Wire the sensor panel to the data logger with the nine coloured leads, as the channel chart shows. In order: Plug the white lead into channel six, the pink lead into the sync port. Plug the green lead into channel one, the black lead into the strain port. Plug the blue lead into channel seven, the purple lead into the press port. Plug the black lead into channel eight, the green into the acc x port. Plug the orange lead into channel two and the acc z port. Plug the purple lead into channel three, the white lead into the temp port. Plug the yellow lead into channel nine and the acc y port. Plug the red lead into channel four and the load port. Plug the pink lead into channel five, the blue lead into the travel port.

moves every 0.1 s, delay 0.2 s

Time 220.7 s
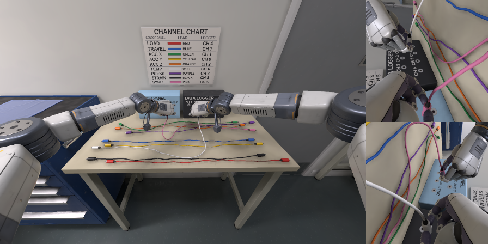C533 R520588402511567573401500514002t518535606i519560608m506545563r490543556l478541551e594531306 L477589405492567574401500489003t518467606i519442608m506455564r490458556l478459551e402552307 E500534

R493521525500491500500e483550514 L502518519500504500500t500497498i501504498m500500499
R497519524 L501514518500502500500i500504498
R499512518 L499508514
R499505512t501506497i500494497 L500503509
R500501506t501504498i500496498 L500501504m500500501
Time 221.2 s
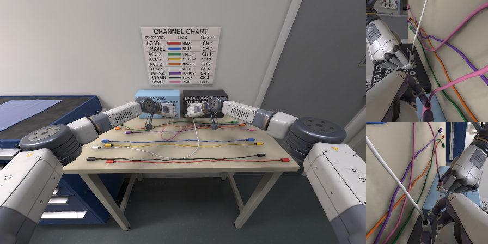C533 R514597413499567574400500499002t518535606i519560608m506545563r490543556l478541551e586555313 L480597414498567574400500498003t518466606i518442608m506455563r490458556l478459551e411560312 E500534

hold
hold
Rt500504498
hold
L500499500
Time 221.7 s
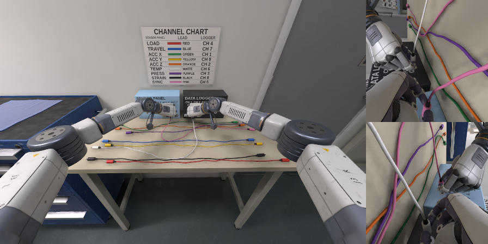C533 R514597416499567574400500499002t518535606i518560608m506545563r490543556l478541551e583557315 L480597415498567574400500498003t518466606i518442608m506455564r490458556l478459551e413561313 E500534

R500499499 L499498500
R500499498
hold
hold
hold
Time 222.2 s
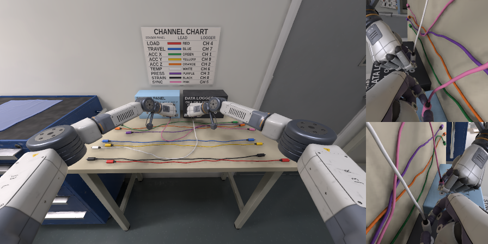C533 R514597415499567574400500499002t518535606i518560608m506545563r490543556l478541551e583557315 L480597415498567574400500498003t518466606i518442608m506455564r490458556l478459551e413561313 E500534

R501500504499499500500
R501499508
R501500511498499500500
R501500510498499500500
R501500507
hold
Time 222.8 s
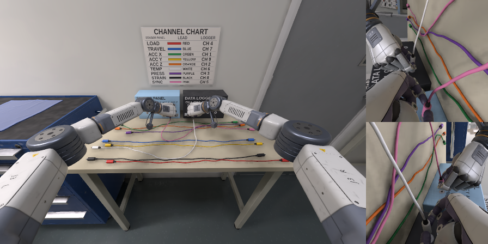C533 R514597418498568573400500497002t518535606i518560608m506545563r490543556l478541551e580558316 L480597415498567574400500498003t518466606i518442608m506455564r490458556l478459551e413561313 E500534

hold
hold
R500499501t501507497i501494497m500500501r500500501 L501500503497503500500t499495497i501506498r500500501
R500499502t501509496i502492496 L501500506494505500500t499493496i501508496r500499500
R500500504 L501501507495505500500i502508496m500500499
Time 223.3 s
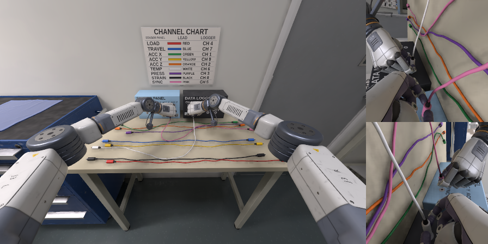C533 R515597420498569572400500497002t518535606i518560608m506545563r490543556l478541551e578559316 L480597415498567574400500498003t518466606i518442608m506455564r490458556l478459551e413561313 E500534

R501501505m500500499r500501499 L501501507t501491495i502510495
R500500506 L500501505
R501500506 L499499505t501490495
R501500506 L500500505t500488494i502512494r500500499
R501501507t501510495i501490495 Lt501486492i503514492
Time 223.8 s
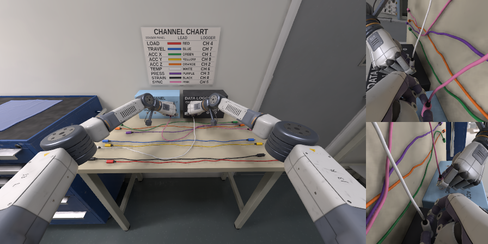C533 R515597421498569572400500497002t518535606i520560608m506545563r490543556l478541551e575560317 L480597418502571570400500503003t517466606i519442608m506455563r490457556l478459551e419563315 E500534

R502501507500500500500t501512493i501488493 L500501504t501484491i503515491
R502501508t500514492i501486492 Lt501482490i504517490
R502502508t501516491i502485491 L499502505t501481488i504518488
R503502509t501518490i503483490l500501500
Rt501518489i504482489 L499502506
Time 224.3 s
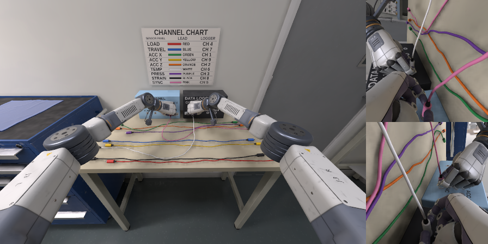C533 R514597423497568573400500496002t519535606i519560608m506545563r490543556l479541551e573561318 L480597419502571570400500503003t518466606i518442608m506455563r490457556l478459551e421563316 E500534

R504502510i504482489
hold
R504503511 L500502506
hold
R504503511 L499503507
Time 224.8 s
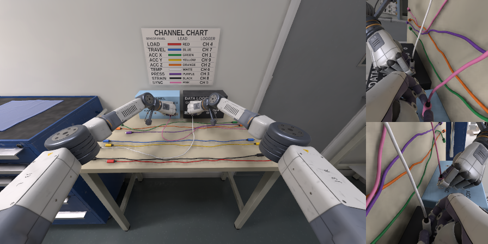C533 R514597424496568574400500495002t521536606i518560607m506545563r490543556l479542549e572561319 L480597420502571571400499504003t518466606i519442608m506455563r490457556l478459551e421563316 E500534

R504503512
R504503513
R505503513
R505503514
hold
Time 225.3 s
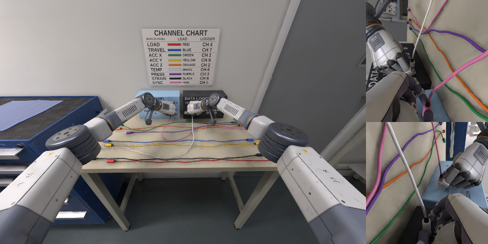C533 R514597425496567574400500495002t522535606i518559607m506545563r490543556l479542549e571562319 L480597420502571570400499503003t518466606i519442608m506455563r490457556l478459551e422563317 E500534

R506504515
hold
R506504516
hold
hold
